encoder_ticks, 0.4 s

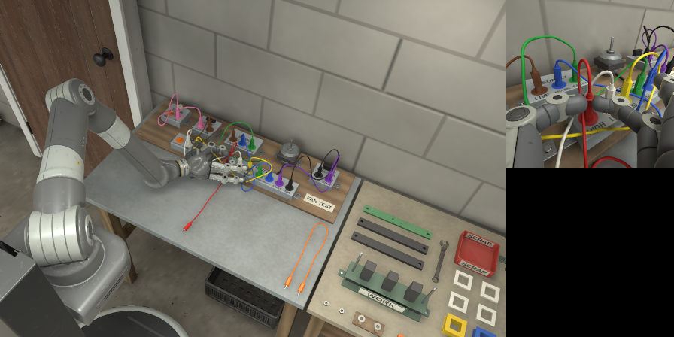R joints -40 79 -29 105 80 -65 123, 719 -65 77, 81 -56 -16, -57 -83 0, 4, tips 0 -15 159, 30 94 176, 0 12 162, -30 95 177. Torso joints 844. Base. Camera -219 -559 1289, 59 25 -77, 46 -89 6
1596,2949,1719,3239,2955,1303,3447,4,0,-15,159,30,94,176,0,12,162,-30,95,177,844,0,0,2048

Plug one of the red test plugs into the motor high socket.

1597,2942,1720,3243,2948,1310,3442,5,0,-19,158,30,119,161,0,16,159,-30,116,164,844,0,0,2048
